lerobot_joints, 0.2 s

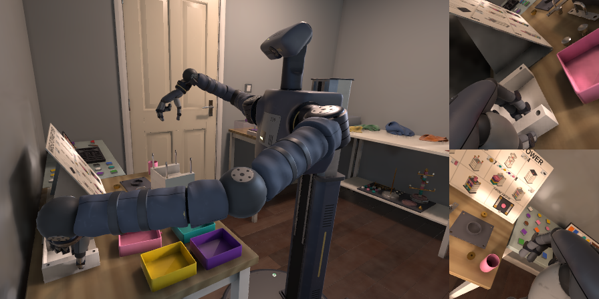R joints 68 99 -45 117 96 -73 12, 420 -430 268, 0 0 -100, 99 17 0, 59, tips 15 10 124, 24 84 125, 6 84 125, -10 40 66, -21 39 60. L joints 71 28 -68 40 113 -68 -74, 685 198 28, 4 -13 -99, -27 95 -14, 13, tips 15 -32 124, 24 -60 125, 6 -60 125, -10 -40 63, -21 -40 56. Torso joints 630. Base. Camera 517 762 437, -29 -92 -26, -96 29 3
{"right_j1.pos": 68.2, "right_j2.pos": 98.8, "right_j3.pos": -45.1, "right_j4.pos": 117.1, "right_j5.pos": 96.3, "right_j6.pos": -72.7, "right_j7.pos": 12.1, "right_grip.pos": 62, "right_thumb_x.pos": 14.9, "right_thumb_y.pos": 9.6, "right_thumb_z.pos": 124.4, "right_index_x.pos": 23.6, "right_index_y.pos": 84.0, "right_index_z.pos": 125.3, "right_middle_x.pos": 6.3, "right_middle_y.pos": 84.1, "right_middle_z.pos": 125.4, "right_ring_x.pos": -9.9, "right_ring_y.pos": 40.4, "right_ring_z.pos": 65.9, "right_little_x.pos": -21.4, "right_little_y.pos": 39.1, "right_little_z.pos": 60.0, "left_j1.pos": 71.0, "left_j2.pos": 28.0, "left_j3.pos": -68.2, "left_j4.pos": 40.5, "left_j5.pos": 112.7, "left_j6.pos": -68.4, "left_j7.pos": -74.3, "left_grip.pos": 13, "left_thumb_x.pos": 15.1, "left_thumb_y.pos": -31.9, "left_thumb_z.pos": 124.0, "left_index_x.pos": 23.9, "left_index_y.pos": -59.7, "left_index_z.pos": 125.3, "left_middle_x.pos": 6.2, "left_middle_y.pos": -59.5, "left_middle_z.pos": 125.3, "left_ring_x.pos": -9.6, "left_ring_y.pos": -40.4, "left_ring_z.pos": 62.8, "left_little_x.pos": -21.4, "left_little_y.pos": -39.7, "left_little_z.pos": 56.5, "t1.pos": 629.9, "forward.pos": 0.0, "left.pos": 0.0, "turn_left.pos": 0.0}

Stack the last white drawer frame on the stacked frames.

{"right_j1.pos": 68.3, "right_j2.pos": 98.8, "right_j3.pos": -45.1, "right_j4.pos": 117.1, "right_j5.pos": 96.3, "right_j6.pos": -72.7, "right_j7.pos": 12.1, "right_grip.pos": 62, "right_thumb_x.pos": 15.1, "right_thumb_y.pos": 9.6, "right_thumb_z.pos": 124.4, "right_index_x.pos": 23.5, "right_index_y.pos": 84.2, "right_index_z.pos": 125.3, "right_middle_x.pos": 6.2, "right_middle_y.pos": 84.2, "right_middle_z.pos": 125.4, "right_ring_x.pos": -9.9, "right_ring_y.pos": 40.4, "right_ring_z.pos": 65.7, "right_little_x.pos": -21.1, "right_little_y.pos": 39.1, "right_little_z.pos": 60.1, "left_j1.pos": 71.0, "left_j2.pos": 28.0, "left_j3.pos": -68.2, "left_j4.pos": 40.5, "left_j5.pos": 112.7, "left_j6.pos": -68.3, "left_j7.pos": -74.2, "left_grip.pos": 0, "left_thumb_x.pos": 17.1, "left_thumb_y.pos": -54.4, "left_thumb_z.pos": 115.7, "left_index_x.pos": 22.2, "left_index_y.pos": -49.4, "left_index_z.pos": 121.8, "left_middle_x.pos": 5.6, "left_middle_y.pos": -48.7, "left_middle_z.pos": 120.3, "left_ring_x.pos": -9.6, "left_ring_y.pos": -40.4, "left_ring_z.pos": 59.0, "left_little_x.pos": -21.0, "left_little_y.pos": -40.3, "left_little_z.pos": 53.7, "t1.pos": 629.9, "forward.pos": 0.1, "left.pos": 0.0, "turn_left.pos": 0.0}
